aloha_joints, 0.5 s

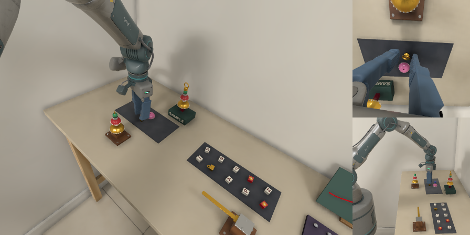R joints -16 40 92 0 48 39, 606 164 40, 0 0 -100, 40 92 0, 28. Torso joints 81. Camera 192 -191 503, 67 32 -66, 51 -86 10
[-0.277, 0.698, 1.608, 0.002, 0.832, 0.682, 0.31, 0.081]

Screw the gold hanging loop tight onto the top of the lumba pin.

[-0.276, 0.717, 1.625, -0.007, 0.789, 0.696, 0.30, 0.081]
